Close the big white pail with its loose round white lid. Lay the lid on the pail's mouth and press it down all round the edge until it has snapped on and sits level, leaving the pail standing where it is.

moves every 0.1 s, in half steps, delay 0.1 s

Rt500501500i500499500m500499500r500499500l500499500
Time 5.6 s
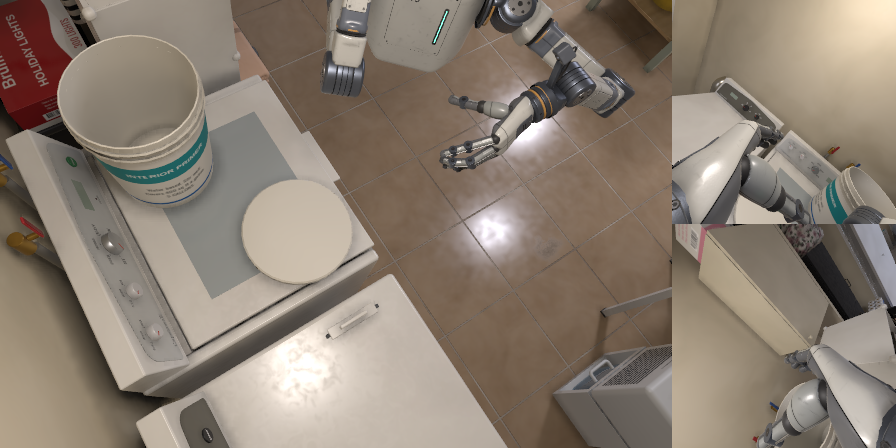C568 R476645429426518435434500575096t515488623i521606624m504606625r487607622l472604602e523695404 L570678368408535519520498598096t515512623i521394624m504394625r487393622l472396602e667703409

R505516491496514505500t500505501i500495501m500495500r500495500l500497502e475542507
R512542476490534513500i500493501e438606523
R513560464487544521500t500508501i500493501m500495500r500495500e423638545
R514564462487546527500t500507500i500494500m500495500r500495500l500497501e435630561
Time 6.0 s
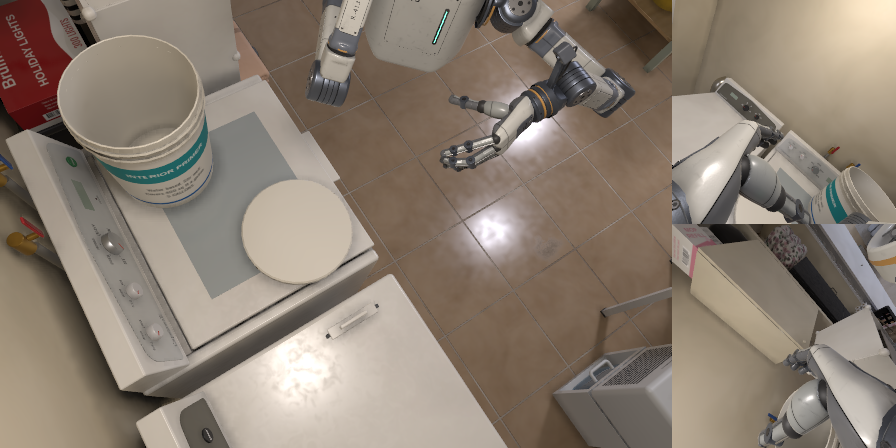C568 R477651426416510447447500585093t515493624i521599625m504602625r488602622l472602604e516706406 L570678368408535519520498598096t515512623i521394624m504394625r487393622l472396602e667703409

R516564463490544532500i500495500m500495500r500495500l500497502e444614573
R515564465493540537500t500505500i500496500m500495500r500495500e457596577
R513564466496536541500t500506500i500495500m500495500r500495500l500501500e477582574
R511566464497532543500t500507500i500495500m500495500r500495500l500499501e494574572
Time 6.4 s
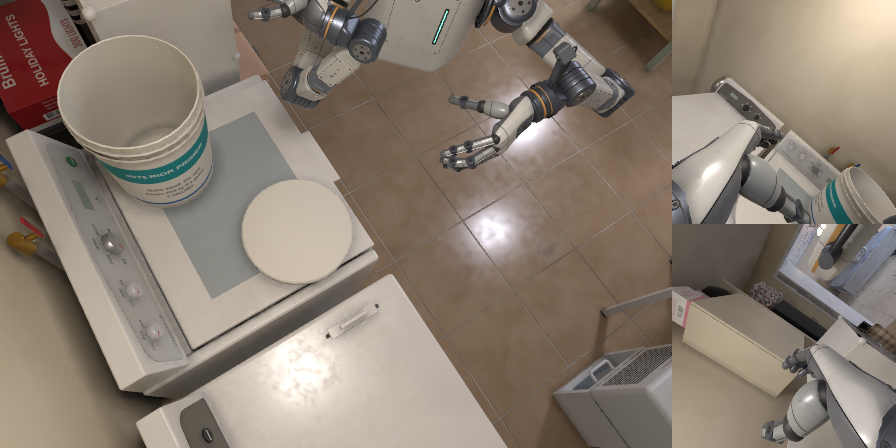C568 R480665418404479481481496598076t515502624i521592626m504595625r488595622l472599605e503735426 L570678368408535519520498598096t515512623i521394624m504394625r487393622l472396602e667703409

R511566466500526546500t500506500i500496500m500495500r500495500l501498501e499560569
R510566468505522550500t500506500i500495500m500495500r500495500l501497501e501548565
R508564469510520549500t500505500i500495500m500495500r500495500l500497501e501540559
R507562471512514550500t500505500i500495500m500495500r500495500l500498501e501530551
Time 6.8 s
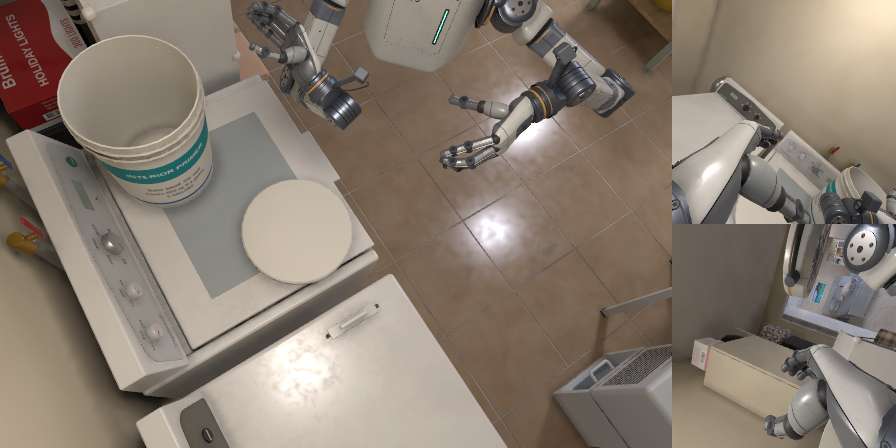C568 R483678411416446496503489599063t515509624i521585625m504588625r488588622l473596606e503746440 L570678368408535519520498598096t515512623i521394624m504394625r487393622l472396602e667703409

R506562473516510549500t500504500i500495500m500495500r500495500l500494503e500524548
R506560473521506548500t500504500i500495500m500495500r500495500l500488503e499520544
R506560475524502549500t500504500i500495500m500495500r500495500l500497501e498516541
R505558476527500546500i500495500m500495500r500495500l500494500e496512541
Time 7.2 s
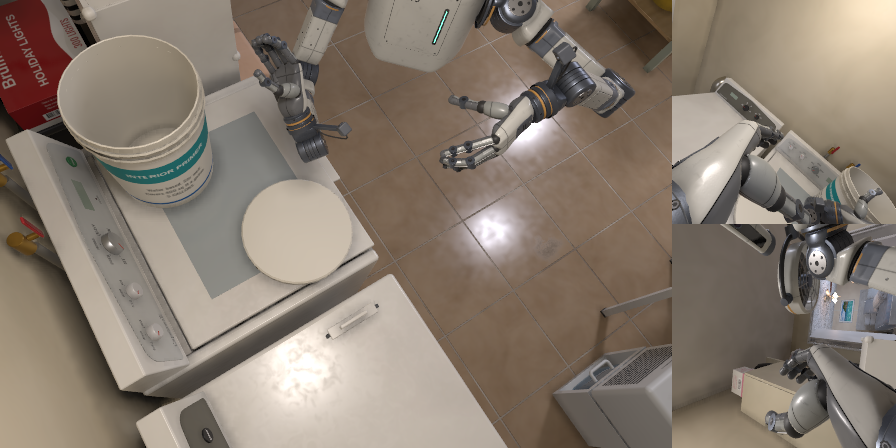C568 R485689405438422492513480597053t515513624i521580625m504583625r488583622l472587609e503750447 L570678368408535519520498598096t515512623i521394624m504394625r487393622l472396602e667703409

R505556476532498544500t500503500i500495500m500495500r500495500l500496500e492510539
R505554476535494542500t500503500i500495500m500495500r500495500e480504538
R505554478538492539500t500503500i500495500m500495500r500495500l500495500
R505552478539490535500t500504500i500495500m500495500r500495500
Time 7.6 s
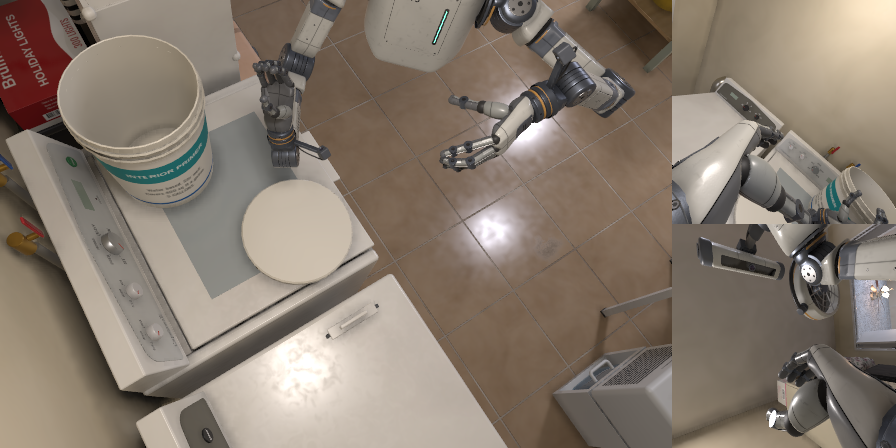C568 R487701399467411470521462590043t515517624i521574625m504577625r488576622l472583609e500752456 L570678368408535519520498598096t515512623i521394624m504394625r487393622l472396602e667703409

R507550479542488532500i500495500m500495500r500495500l500496500
R506546481545488529500t500504500i500495500m500495500r500495500l500495500
R506544481547490525500t500504500i500494500m500495500r500495500l500495500
R507544479549488524500t500504500i500494500m500495500r500495500l500495500
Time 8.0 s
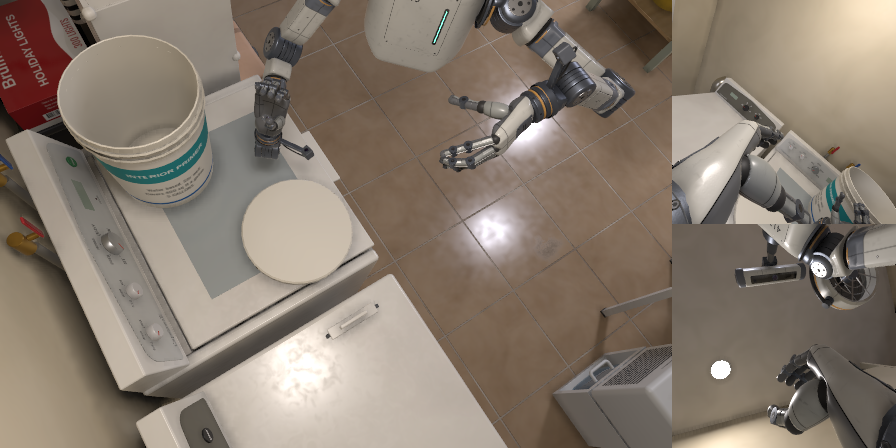C568 R490714393493423436527437573031t515522624i521566626m504569625r488569622l472575609e490749468 L570678368408535519520498598096t515512623i521394624m504394625r487393622l472396602e667703409

R508544480550488520500t500504500i500494500m500495500r500495500l500495500
R508542480552490514500t500504500i500494500m500495500r500495500l500495500
R508542480553490510500t500504500i500494500m500495500r500495500l500495500
R508542480554490508500t500504500m500495500r500495500l500495500
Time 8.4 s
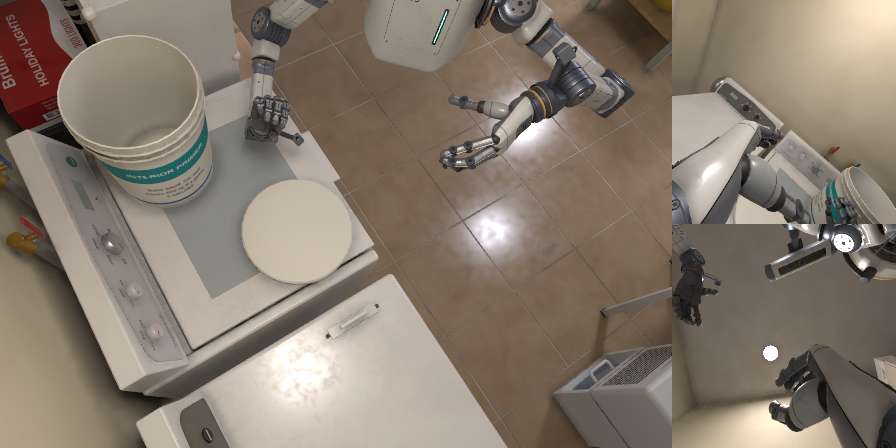C568 R492724387508454412530417546019t515527624i521559626m504563625r488563622l472569609e482743479 L570678368408535519520498598096t515512623i521394624m504394625r487393622l472396602e667703409

R509540478553492506500t500504500m500495500r500495500l500495500
R510538476555496505500t500505500m500495500r500495500l500495500e465456533
R510538476554498500500t500505500r500497500l500495500e466456529
R510540476555498498500t499505500l500494500
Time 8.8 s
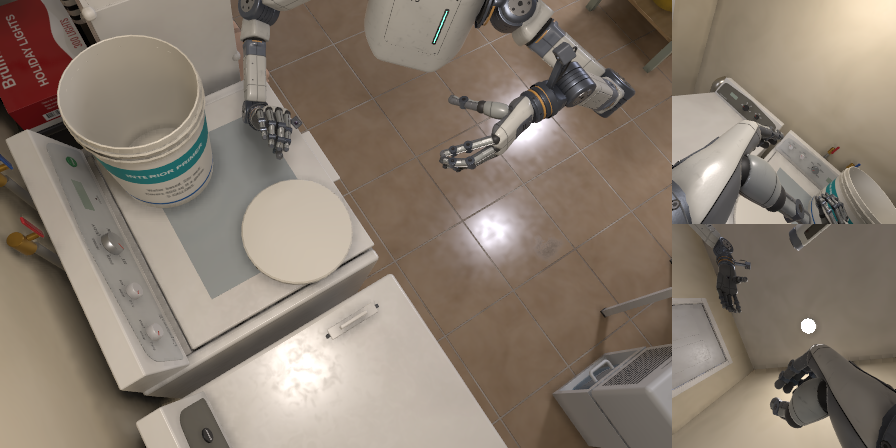C568 R494735381513493401532406511010t516532624i521557626m504557625r488557622l472563609e475734486 L570678368408535519520498598096t515512623i521394624m504394625r487393622l472396602e667703409

R510540474556502496500t499505500
R511538472556506494500t500504499i500498499m500499499
R511538472554508494500t501512496i500493497m500496498
R511540472552510493500t500501500i501500500m499500500
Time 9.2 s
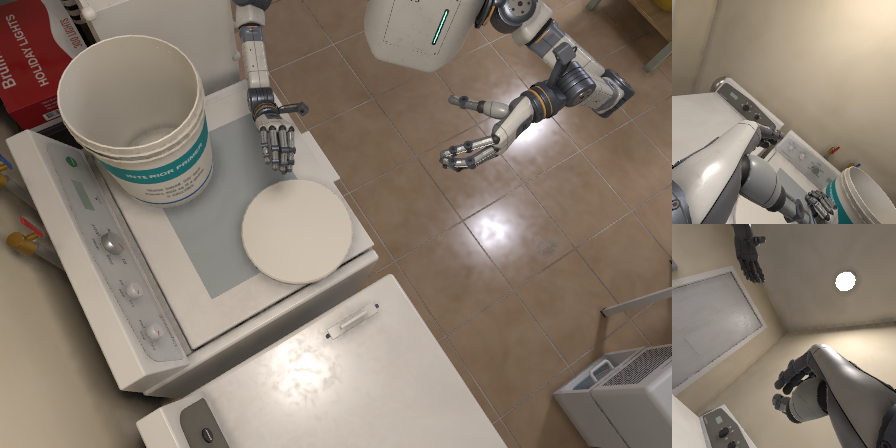C568 R497744376511529405528407475003t515537624i521555625m504556625r488557622l472559609e472729489 L570678368408535519520498598096t515512623i521394624m504394625r487393622l472396602e667703409

R509540471551514491500i500502501m500501501
R511538472549516490500i500503501
R513538471549518490500e600598487
R511540470549522490500e623602461
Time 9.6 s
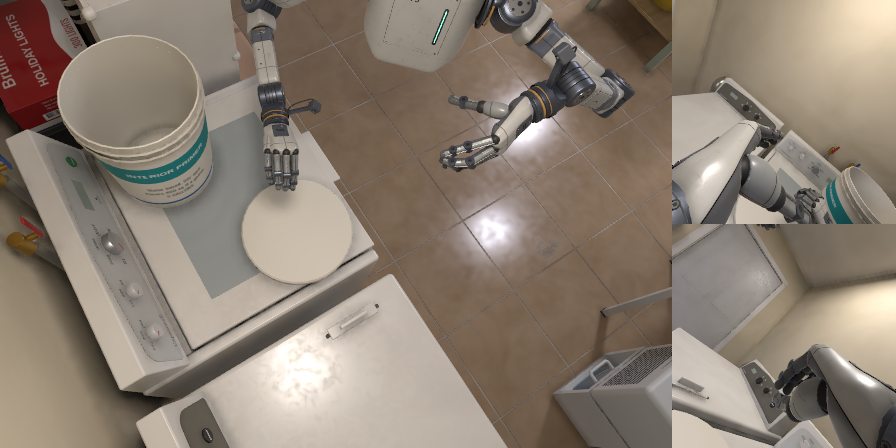C568 R500755370505566425517425436003t515538624i521556625m504556625r488557622l472559609e484743488 L570678368408535519520498598096t515512623i521394624m504394625r487393622l472396602e667703409

R508544469549528490500e620584437
R511546470547530491500e606560422
R511548470546532493500e588538414
R512548468544534493500e554516414
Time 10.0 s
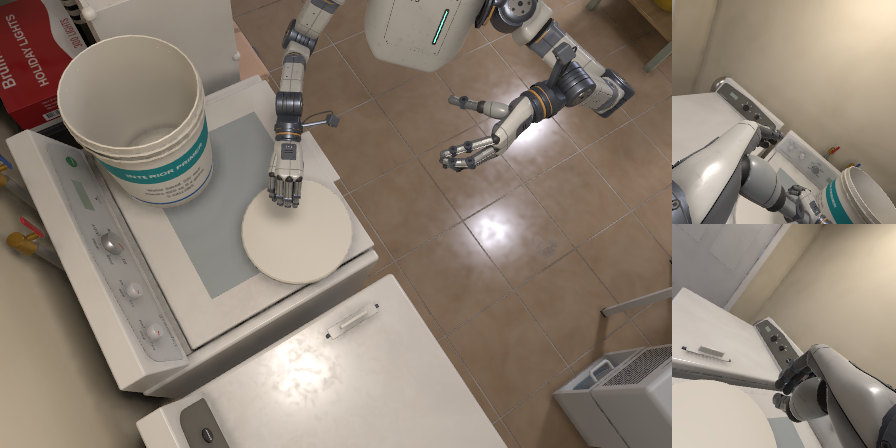C568 R501764365498585448498448415003t515537624i521556625m504556625r488557622l472559609e503755477 L570678368408535519520498598096t515512623i521394624m504394625r487393622l472396602e667703409

R510536476533528496500e522502436
R504516489515514500500
hold
hold
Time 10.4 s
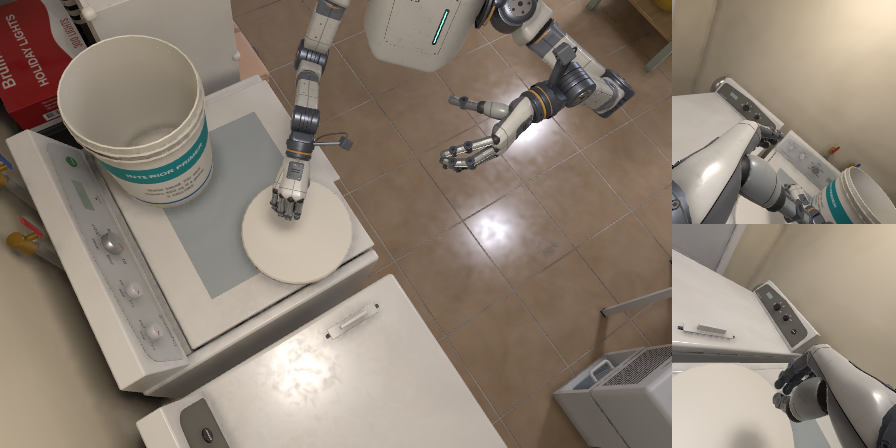C568 R503770361494594466483466408003t515537624i521556625m504556625r488557622l472559609e510757464 L570678368408535519520498598096t515512623i521394624m504394625r487393622l472396602e667703409

hold
R498504499 L500504500
R497516501e496516499 L500516500e500516500
R499532502e496534499 L500532500e499534497
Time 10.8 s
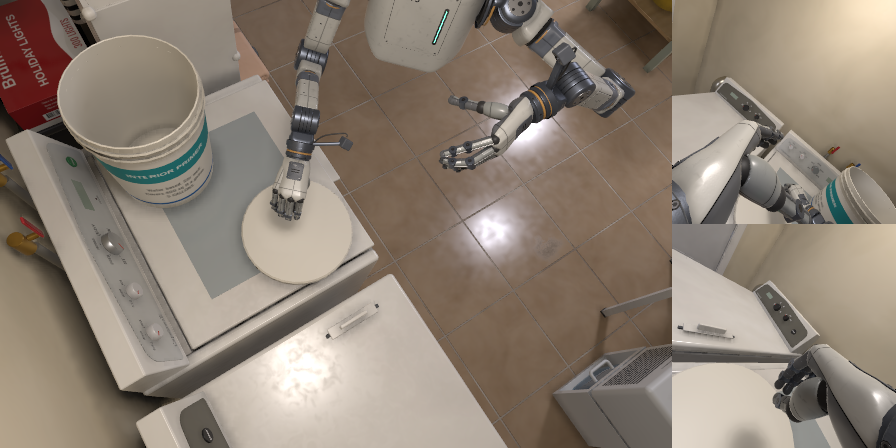C568 R502771361493594466483465408003t515537624i521556625m504556625r488557622l472559609e510757465 L570679368408535519520498598096t515512623i521394624m504394625r487393622l472396602e667703409

R502546501e500544500 L500546500e500546500
R501552498e502542501 L500552500e503546505
R500550500e502542501 L500550500e503542503
R500544500e500542500 L500544500e502542501
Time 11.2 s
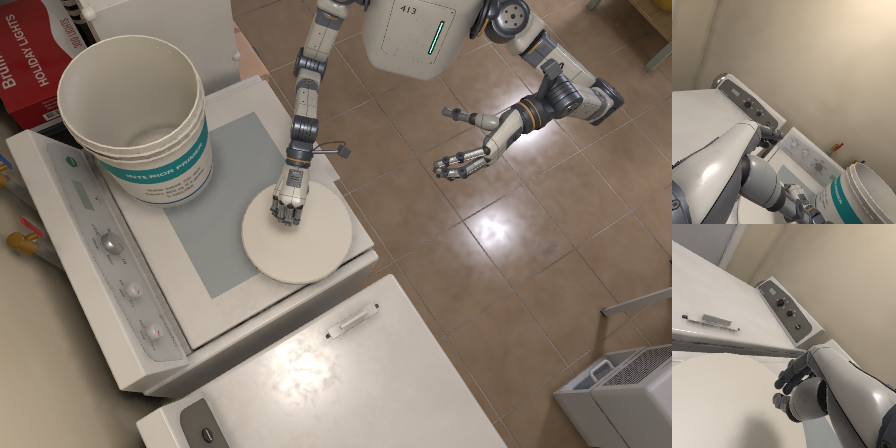C568 R503782362493594466483465408003t515537624i521556625m504556625r488557622l472559609e510767465 L570691368408535519520498598096t515512623i521394624m504394625r487393622l472396602e668714410

R500542500e501542498 L500542500e500542500
R500534500e499540496 L501534498e497540495
R500518500e497532495 L500520500e496530492
L500504500
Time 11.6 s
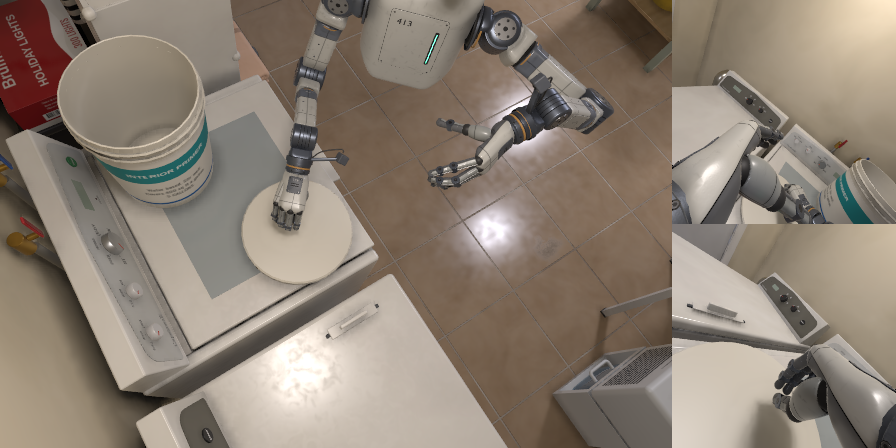C568 R503789362493594466483465408003t515537624i521556625m504556625r488557622l472559609e510776465 L570698368408535519520498598096t515512623i521394624m504394625r487393622l472396602e667722409

hold
hold
R500502500503500499500
R500502500
